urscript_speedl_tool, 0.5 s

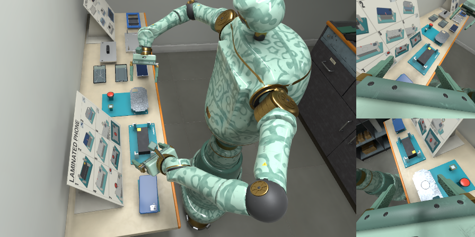R -112 865 943, -1 74 -67, -100 1 3, 110. L -55 824 490, -51 60 62, 77 -1 64, 110. Base. Camera 1035, 5 78 63, 100 -7 0

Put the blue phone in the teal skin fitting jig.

speedl(in_tool([-0.090, 0.039, 0.112, 0.22, 0.14, -0.24]), a=5) # right
rq_move(0) # right
speedl(in_tool([-0.057, -0.029, 0.019, 0.45, 0.00, -0.34]), a=5) # left
rq_move(0) # left
set_base([0.000, 0.000, 0.000])
